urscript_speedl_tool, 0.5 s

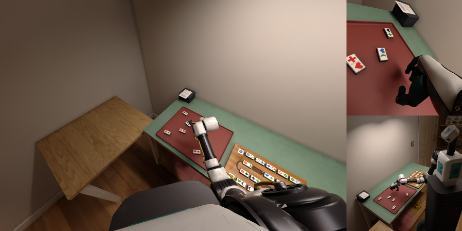R 194 690 478, -2 100 0, 14 0 99, 21, tips 17 22 106, 17 72 108, 7 43 74, -10 40 66, -21 39 60. Base. Camera 744, 0 75 66, 100 0 0

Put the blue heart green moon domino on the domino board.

speedl(in_tool([0.132, 0.082, 0.017, 0.00, -0.01, 1.17]), a=5)
rq_move(199)
set_thumb([0.000, 0.000, 0.000])
set_index([0.000, 0.000, 0.000])
set_middle([0.000, 0.000, 0.000])
set_ring([0.000, 0.000, 0.000])
set_little([0.000, 0.000, 0.000])
set_base([0.000, 0.000, 0.000])
